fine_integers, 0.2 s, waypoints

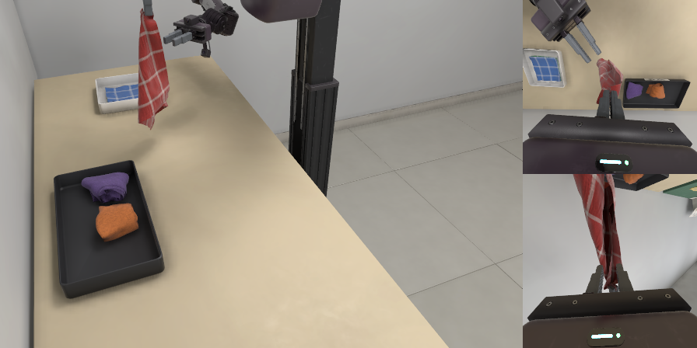R 393 37 331, 81 59 0, -59 81 0, 23. L 455 84 438, 5 0 -100, 7 100 0, 2. Base. Camera 632 1336 803, -30 -75 -60, -93 37 0
39341,3656,33075,-4912,15141,4947,2331,45508,8417,43816,1121,30869,-18,206,0,0,0

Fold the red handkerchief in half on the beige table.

42696,5909,32769,-5179,15089,5225,1731,45503,8483,43741,1180,30857,-16,298,0,-11,-5
